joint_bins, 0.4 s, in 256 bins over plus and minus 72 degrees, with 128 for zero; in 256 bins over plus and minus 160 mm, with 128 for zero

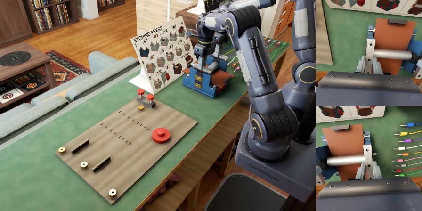R joints -14 27 -14 91 -15 64 8, 490 -235 153, -1 0 -100, 0 -100 0, 19. L joints -38 50 -4 72 -14 71 41, 489 -66 153, 0 0 -100, 0 -100 0, 19. Torso joints 530. Base. Camera -12 897 773, 48 -60 -64, -77 -63 1

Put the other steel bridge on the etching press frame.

129 130 128 130 128 124 128 0 129 129 128 131 128 124 128 0 128 128 128 128
